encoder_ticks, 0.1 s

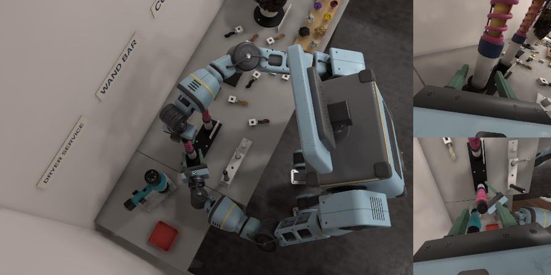R joints 139 7 -114 58 -58 87 158, 603 -67 303, -2 2 -100, -92 39 3, 60. L joints 70 11 -49 61 -69 48 -79, 601 -64 89, 15 -96 -23, -99 -15 1, 60. Torso joints 419. Base. Camera 397 405 1719, 8 -31 -95, -100 3 -9
3631,2132,754,2709,1388,3035,3845,60,2839,2170,1496,2746,1258,2599,1148,60,419,0,0,2048

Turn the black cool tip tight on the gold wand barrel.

3660,2126,769,2688,1403,3076,3839,60,2825,2206,1506,2777,1268,2612,1148,60,419,0,0,2048
